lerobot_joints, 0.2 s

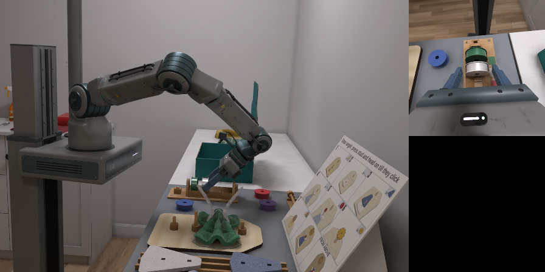R joints 26 69 47 88 -37 91 26, 472 14 49, -70 -10 -70, -15 99 0, 70. Torso joints 549. Base. Camera 724 -1275 454, -20 96 -18, 98 21 4
{"j1.pos": 26.0, "j2.pos": 69.4, "j3.pos": 47.1, "j4.pos": 87.9, "j5.pos": -37.1, "j6.pos": 91.0, "j7.pos": 26.4, "grip.pos": 64, "t1.pos": 549.5, "forward.pos": 0.0, "left.pos": 0.0, "turn_left.pos": 0.0}

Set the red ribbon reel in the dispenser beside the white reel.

{"j1.pos": 26.1, "j2.pos": 68.8, "j3.pos": 47.3, "j4.pos": 88.1, "j5.pos": -36.8, "j6.pos": 91.3, "j7.pos": 26.4, "grip.pos": 64, "t1.pos": 549.5, "forward.pos": -0.3, "left.pos": 0.0, "turn_left.pos": 0.0}
